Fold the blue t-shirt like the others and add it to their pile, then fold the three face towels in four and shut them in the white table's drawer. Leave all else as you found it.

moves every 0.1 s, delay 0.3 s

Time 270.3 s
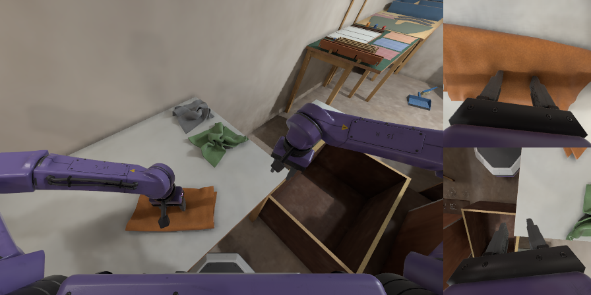C551 R548618319499600500417499556041e621556277 L456653303500600500400500499058e384560285 E500552

hold
L499503500
L499503500500500500494
hold
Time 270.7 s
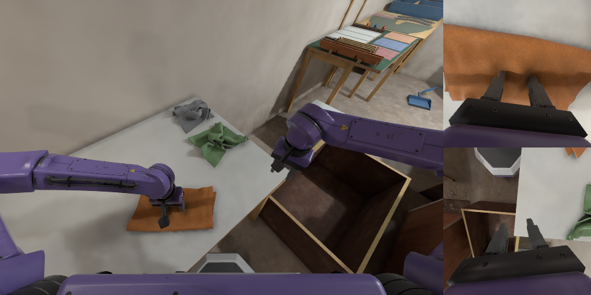C551 R548618319499600500417499556041e621556277 L456653302500600500400500499050e384560284 E500552

L500502500499500500493
hold
L500503500500500500493
hold
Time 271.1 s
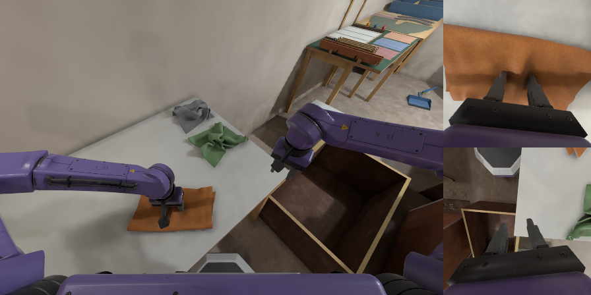C551 R548618319499600500417499556041e621556277 L456653303500600501400500499038e384560284 E500552

L499503500500500500493
hold
L499502500499500500494
hold
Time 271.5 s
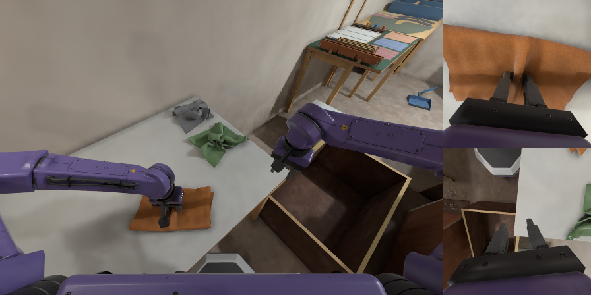C551 R548617319499600500417499556041e621556277 L456653303500600500400500499024e384560285 E500552

L500503500500500500492
hold
L500503500500500500495
hold
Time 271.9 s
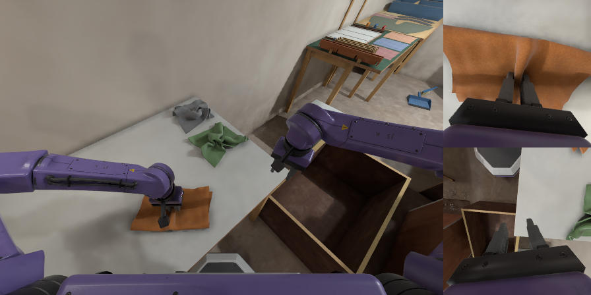C551 R548618319499600500417499556041e621556277 L456653302500600500400500499013e384559284 E500552

L499503500500501500495
L499502500500501500495
hold
L499503500
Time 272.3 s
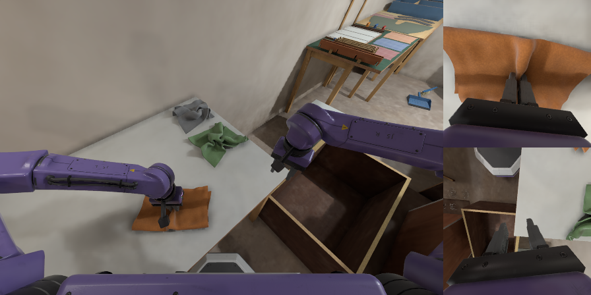C551 R548618319499600500417499556041e621556277 L456653303500600500400500499009e384559284 E500552

hold
hold
L499503500500500501500
hold
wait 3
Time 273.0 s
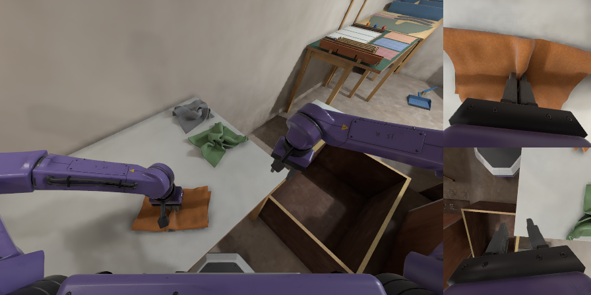C551 R548617319499600500417499556041e621556277 L456653303500600500400500499009e384559284 E500552

hold
L499496500500500500500
L499490501
L499481502
L499474503
L499469504
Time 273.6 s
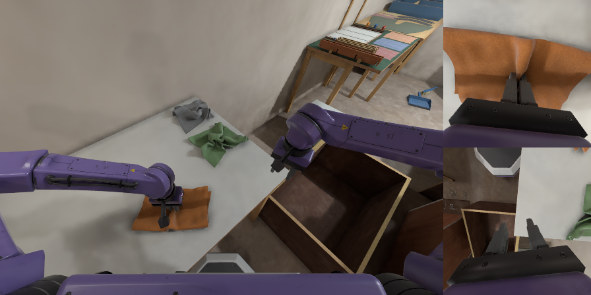C551 R548618319499600500417499556041e621556277 L456653302500600500400500499009e384559284 E500552

L499467505e495488489
L499468506
L499468507
L499469508
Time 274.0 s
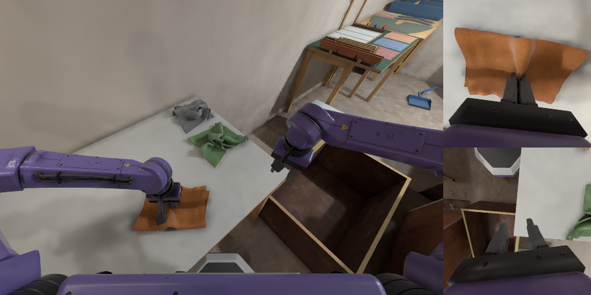C551 R548617319499600500417500556041e621556276 L456646303500600500400500499009e383555281 E500552

L499469510
L500469511
L500470513e501490496
L500470514
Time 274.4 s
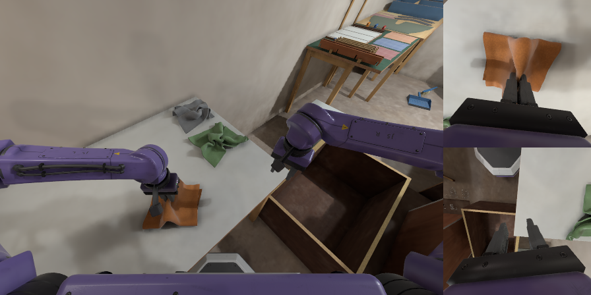C551 R548617319499600500417500556041e621556276 L456635305500600500400500499009e382551278 E500552

L500471516
L500471517
L500471518
L500471519
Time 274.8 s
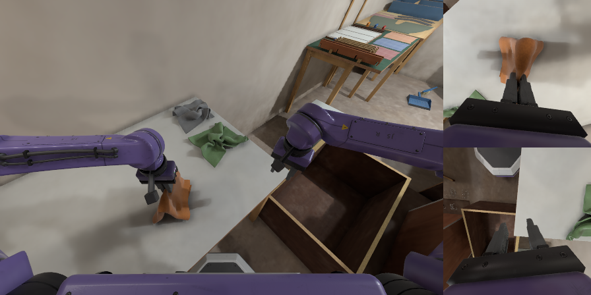C551 R548617319499600500417500556041e621556276 L455625309500600500400500499009e382548276 E500552

L500473520
L501477518e506493503
L500482514
L500489509
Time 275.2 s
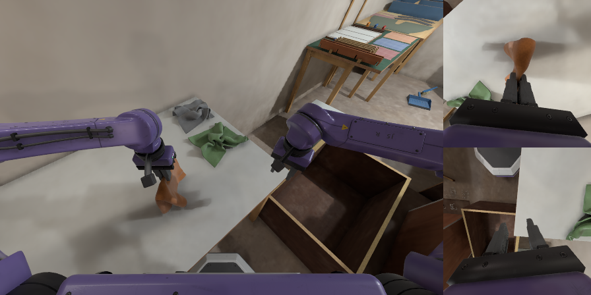C551 R548617319499600500417500556041e621556276 L455615315500600500400500499009e383543276 E500552

hold
hold
hold
hold
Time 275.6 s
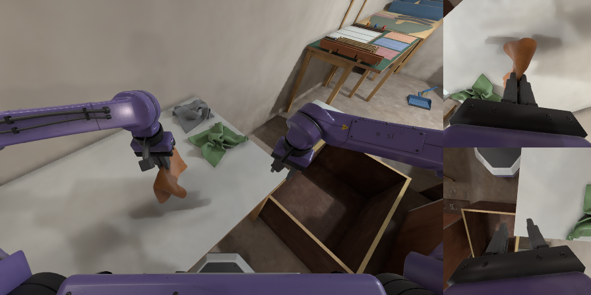C551 R548617319499600500417500556041e621556276 L455608320500600500400500499009e385541276 E500552

hold
hold
hold
hold
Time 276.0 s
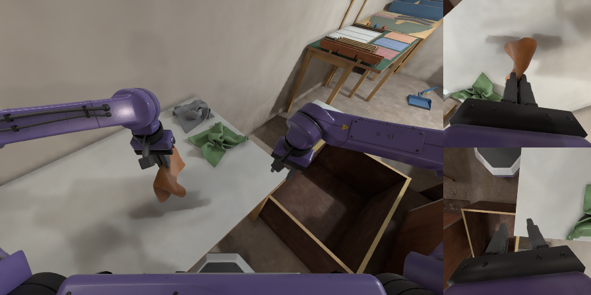C551 R548617319499600500417500556041e621556276 L455608321500600500400500499009e385541276 E500552

hold
hold
hold
hold
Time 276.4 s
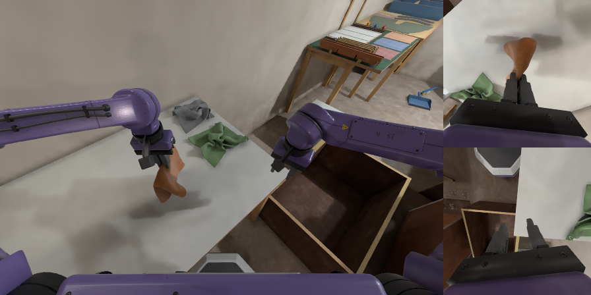C551 R548617319499600500417500556041e621556276 L455608321500600500400500499009e385541276 E500552

hold
hold
hold
hold
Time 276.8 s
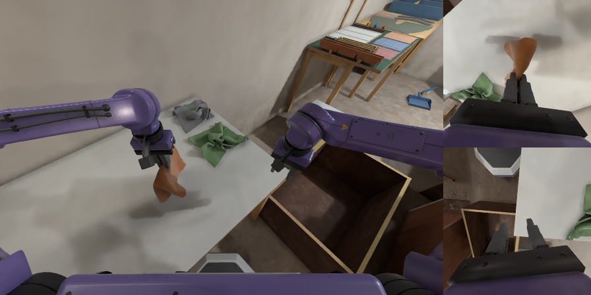C551 R548617319499600500417500556041e621556276 L455608321500600500400500499009e385541276 E500552

hold
L509500500
L519501500
L530501500
L537502500e526490522
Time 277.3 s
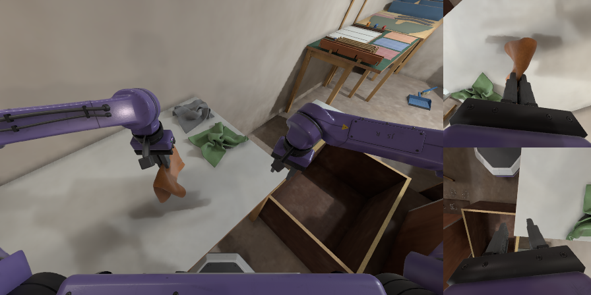C551 R548617319499600500417500556041e621556276 L455608321500600500400500499009e385541276 E500552

L536504500e526492521
L532505500e523496519
L523507500
L515507500
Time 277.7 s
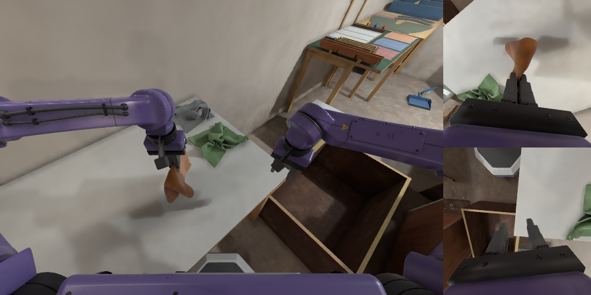C551 R548617319500600500417500556041e621556276 L465609321499600500400499499009e391538281 E500552

L506511500501500498500
L497515500
L488521499500500497500
L482524500500500496500
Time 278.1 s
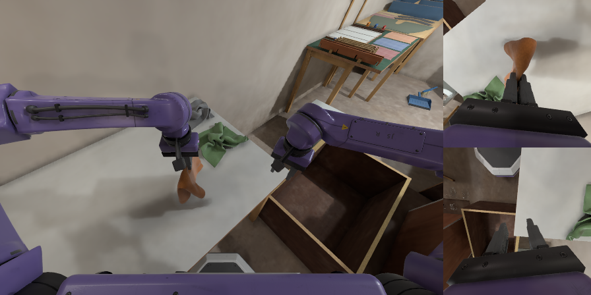C551 R548617319500600500417500556041e621556276 L473611321500600500400500499009e398537287 E500552

L479524499500501495500
L478522499500501494500e471525487
L476518499500500493500
L475516499500500492500
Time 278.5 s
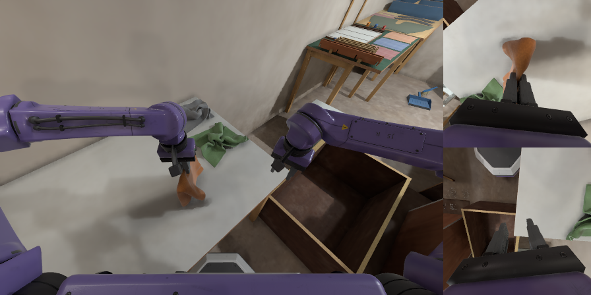C551 R548617319499600500417499556041e621556276 L469618321503600500400503499009e395540286 E500552

L473514500500500492500
L473514500500500491500
L473514500500500491500
L474515500500500491500
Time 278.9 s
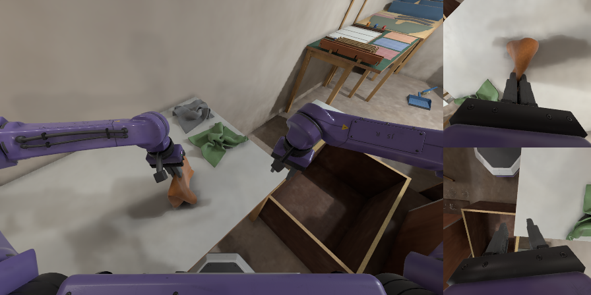C551 R548617319499600500417499556041e621556276 L461624321511599500401511499009e385548281 E500552

L475516499500500491500
L475516500500500491500
L475517499500500490500
L475516500500500490500
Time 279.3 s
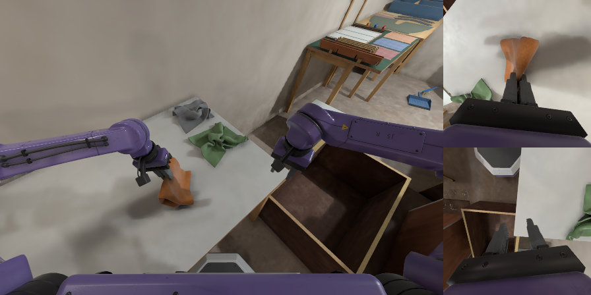C551 R548617319499600500417499556041e621556276 L452629321521598500402521499009e376556272 E500552

L475516500500499490500
L475517500500499490500
L476517500500500489500
L476517499501500489500
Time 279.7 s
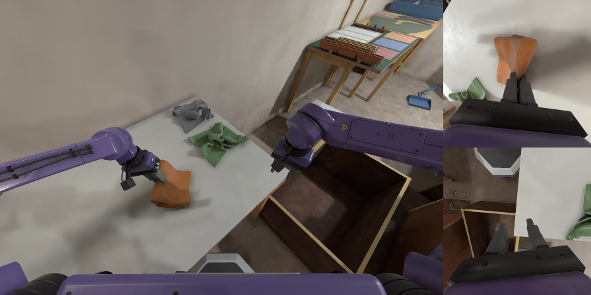C551 R548617319499600500417499556041e621556276 L444634321531595500405531499009e371563262 E500552

L475517500501500488500
L475517499500500488500
L475516500500500488500
L475515500500500488500
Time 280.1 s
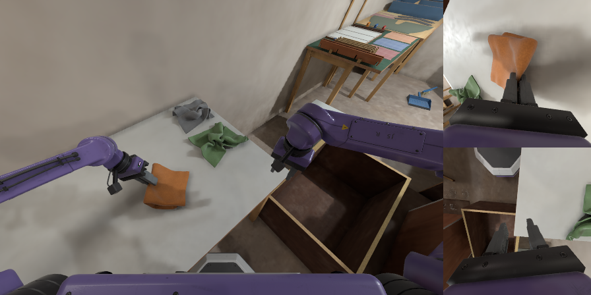C551 R548617319499600500417499556041e621556276 L436640321542591501409542499009e367569254 E500552

L474515500500500488500
L474513500500500488500
L477511500500500489500
L482507500500499491500
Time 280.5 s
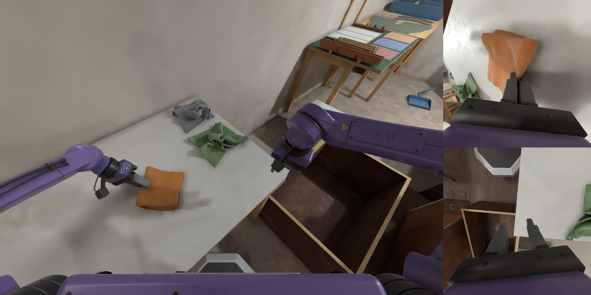C551 R548617319499600500417499556041e621556276 L428645321554584501416554499009e366573248 E500552

L490504500
hold
hold
hold
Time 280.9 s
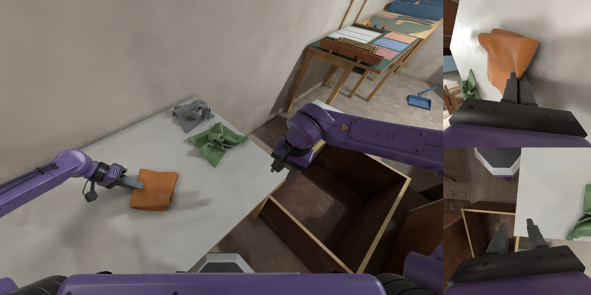C551 R548617319499600500417500556041e621556276 L420649321564577501423564499009e366574245 E500552

hold
hold
hold
L501500499
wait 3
L502493500500501501500
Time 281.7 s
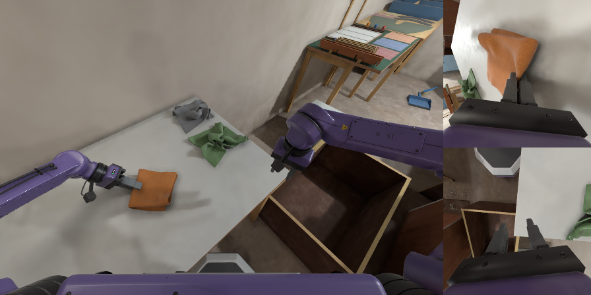C551 R548617319499600500417500556041e621556276 L420649321564577501423564499009e366574245 E500552

L503486500500501504500
L507476500500501508500
L509469500500501511500
L512465500500501512500
L514464500500500513500
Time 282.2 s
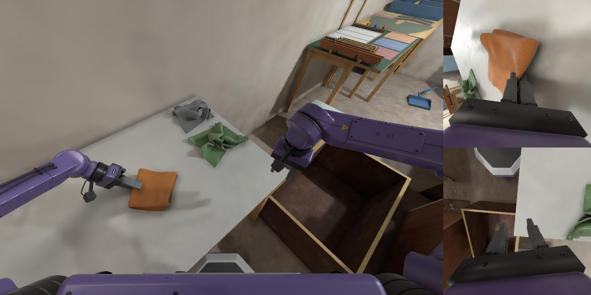C551 R548617319500600500417500556041e621556276 L420647320563578501422563499009e366574244 E500552

L517464500500500514500
L519465500500500514500
L521466500500500515500
L521466500499500514500
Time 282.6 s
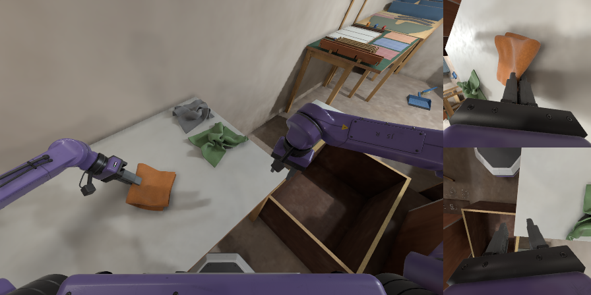C551 R548617319499600500417500556041e621556276 L424637320553585500415553500009e366574243 E500552

L520466501499500515500
L518465500499501515500
L517464500500501516500e509477529
L515465500500500516500
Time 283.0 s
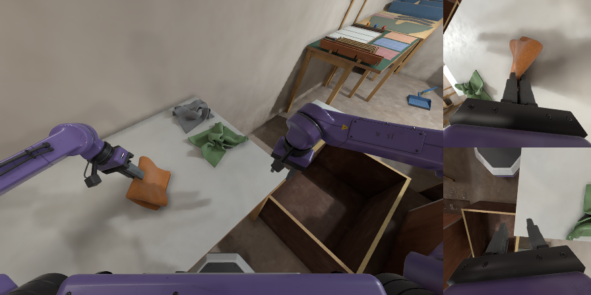C551 R548617319500600500417500556041e621556276 L430625321538592501408538499009e366570248 E500552

L512469500500500515500
L509476500500500512500
L506485500
hold
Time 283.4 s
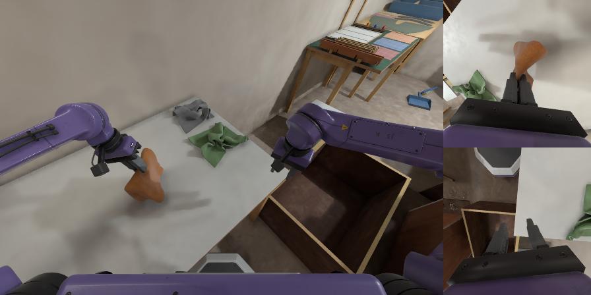C551 R548617319500600500417500556041e621556276 L436614321522598500402522500009e369562257 E500552

L500498500
L499500500500500501500
hold
L500500500500500502500
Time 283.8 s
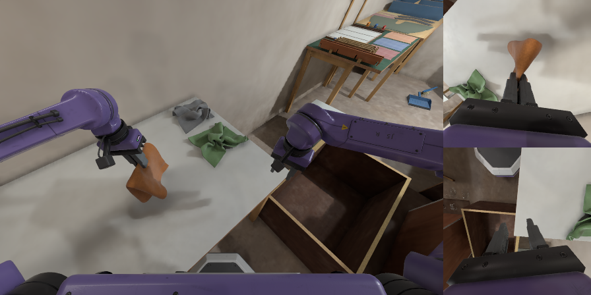C551 R548618319499600500417500556041e620556276 L438607321512599500401512500009e371557262 E500552

hold
hold
hold
hold
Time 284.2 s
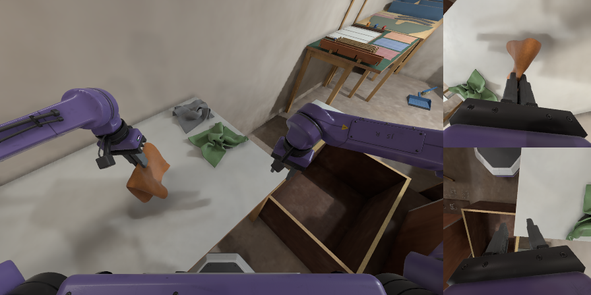C551 R548618319499600500417500556041e621556276 L438607321511599500401511500009e372557263 E500552

hold
B500500503
B500500509
B500500518
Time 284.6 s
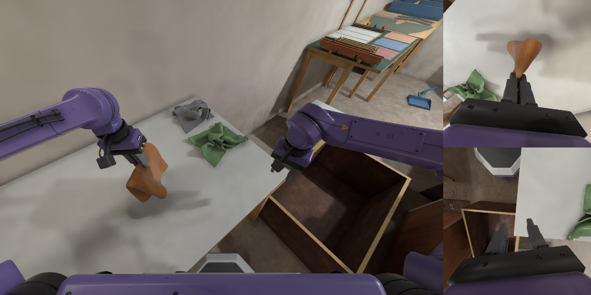C551 R548618319499600500417500556041e621556276 L438607321510599500401510500009e372556263 E500552

B500500527
R499500500 L499500499 B500500534
B500500541
R499500500 L499500499 B500500548
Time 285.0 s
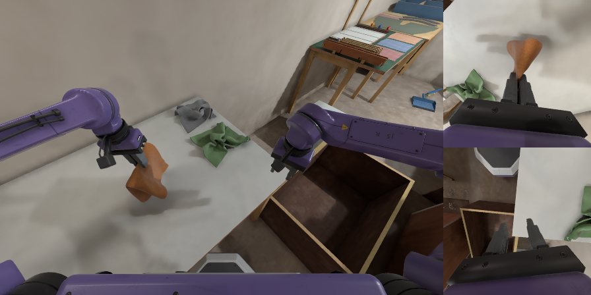C551 R548618319499600500417499556041e620556276 L438607321510599500401510500009e372556263 E500552

B500500555
L499500500500499500500 B500500561
B500500567
R499500500 B500500572
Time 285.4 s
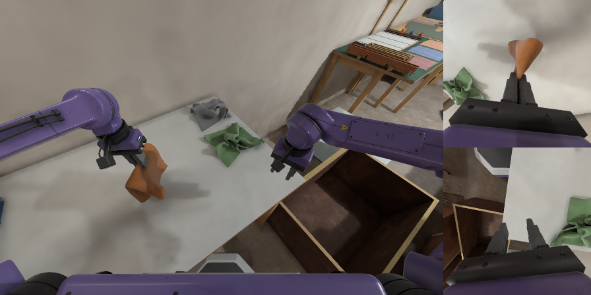C551 R548618319499600500417499556041e621556276 L438607320510599500401510500008e372556263 E500552

L499499499 B500500576
L499499499500499500500 B500500580
B500500584
R500499500 B500500587
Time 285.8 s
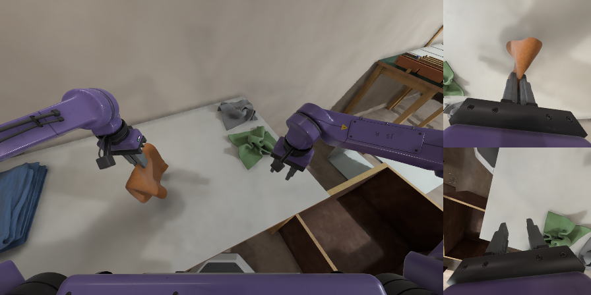C551 R548618319499600500417500556041e620556277 L438607320510599500401510500008e372556263 E500552

L500500500500499500500 B500500589
B500500590
L500500499 B500500591
B500500591
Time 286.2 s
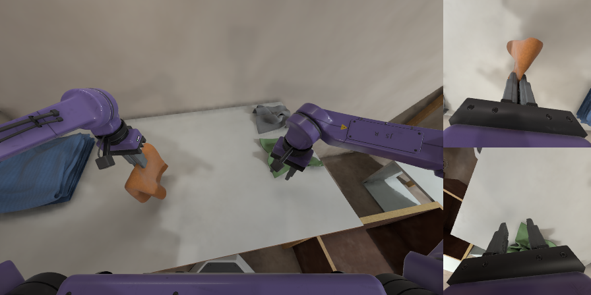C551 R548618319499600500417500556041e620556277 L438607320510599500401510500008e372557262 E500552

B500500590
B500500588
B500500586
R500500500 B500500583
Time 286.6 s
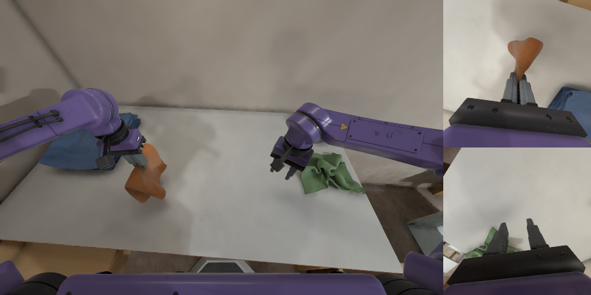C551 R548617319499600500417500556041e620556277 L438607320510599500401510499008e372557262 E500552

B500500579
B500500574
B500500570
B500500564
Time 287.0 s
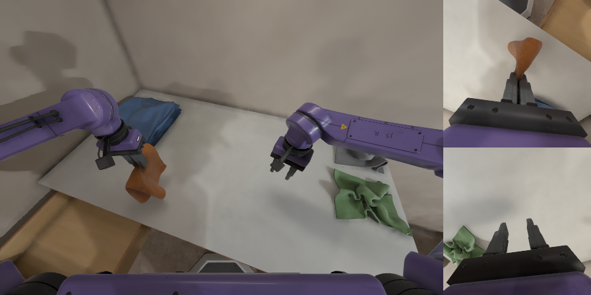C551 R548617319500600500417500556041e620556277 L438607320510599500401510499008e372557262 E500552

L501500501 B500500558
R501500499 B500500552
B500500545
B500500538
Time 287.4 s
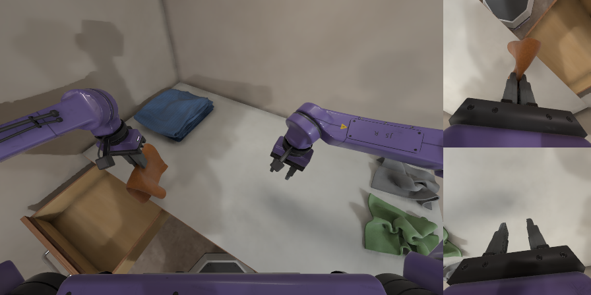C551 R548617319500600500417500556041e620556277 L438607320510599500401510499008e372557262 E500552

B500500530
L501499500 B500500523
R501500500 B500500514
B500500506
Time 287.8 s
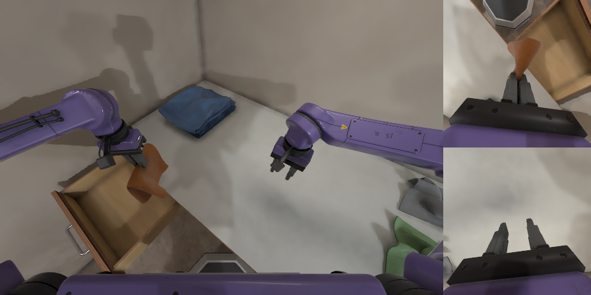C551 R548617319500600500417500556041e621556277 L438607321510599500401510499008e372556262 E500552

hold
L501500500
hold
hold
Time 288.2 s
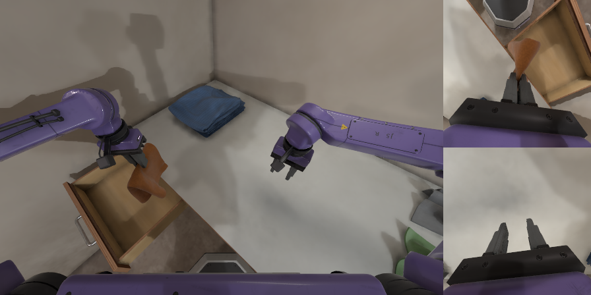C551 R548617319500600500417500556041e621556277 L438607321510599500401510499008e372556263 E500552

hold
hold
hold
L498500497500502500500
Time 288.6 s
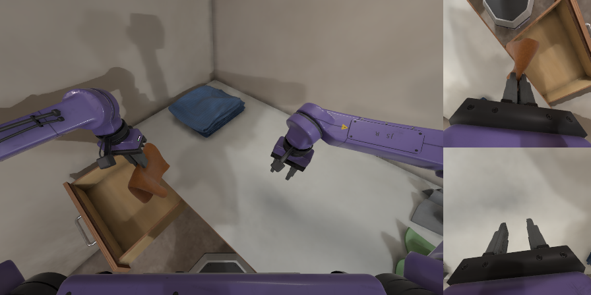C551 R548618319499600500417500556041e621556277 L438607321510599500401510499008e372556263 E500552

L496500494500505501500
L493501489501510501500
L491503486501513502500
L491506484501516502500
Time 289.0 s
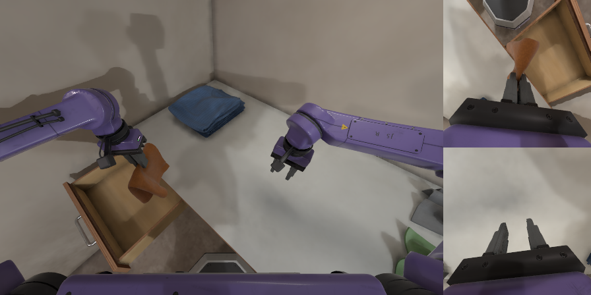C551 R548618319499600500417500556041e621556277 L438607320510599500401510500008e372556263 E500552

L491508484500516503500
L491510485500517503500
L492512487500517503500
L492514488501518503500
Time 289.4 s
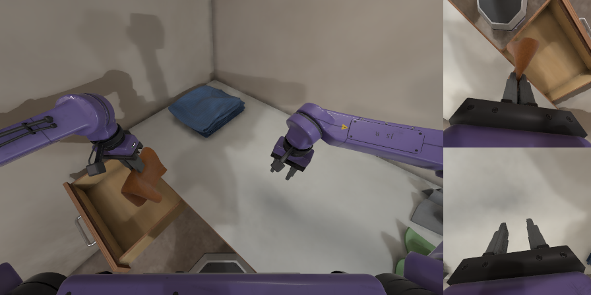C551 R548618319499600500417500556041e621556277 L436608317509600500401509513008e370559259 E500552

L493515489501518503500
L494517489501518502500
L495518491501518502500
L496519492501518502500
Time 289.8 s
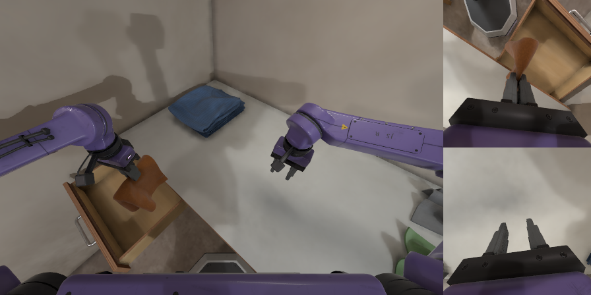C551 R548618319499600500417500556041e621556277 L433612312505600499405506532008e368562255 E500552

L497520494501518503500
L497520496501518503500
L498521497501516502500
L499524498500512501500
